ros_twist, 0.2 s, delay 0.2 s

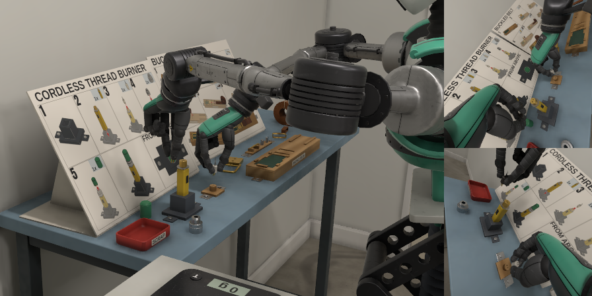R 497 8 64, -1 0 -100, 87 49 -1, 3, tips 15 36 124, 23 55 125, 6 53 125, -10 43 56, -22 42 51. L 529 182 150, 4 -1 -100, -63 78 -3, 3, tips 15 -34 124, 24 -55 127, 6 -51 125, -10 -40 65, -21 -40 58. Camera 92 1262 530, 28 -91 -31, -95 -31 3

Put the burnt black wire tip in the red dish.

right_twist: {linear: {x: 0.021, y: 0.101, z: 0.152}, angular: {x: 0.00, y: 0.00, z: 0.00}}
right_gripper: {position: 0.000}
right_thumb: {thumb_x: 0.000, thumb_y: 0.000, thumb_z: 0.000}
right_index: {index_x: 0.000, index_y: 0.000, index_z: 0.000}
right_middle: {middle_x: 0.000, middle_y: 0.000, middle_z: 0.000}
right_ring: {ring_x: 0.000, ring_y: 0.000, ring_z: 0.000}
right_little: {little_x: 0.000, little_y: 0.000, little_z: 0.000}
left_twist: {linear: {x: 0.022, y: 0.168, z: -0.126}, angular: {x: -0.04, y: -0.18, z: 0.00}}
left_gripper: {position: 0.000}
left_thumb: {thumb_x: 0.003, thumb_y: -0.011, thumb_z: -0.003}
left_index: {index_x: -0.002, index_y: 0.005, index_z: -0.001}
left_middle: {middle_x: -0.004, middle_y: 0.006, middle_z: -0.002}
left_ring: {ring_x: 0.000, ring_y: 0.000, ring_z: -0.006}
left_little: {little_x: -0.002, little_y: 0.000, little_z: -0.006}
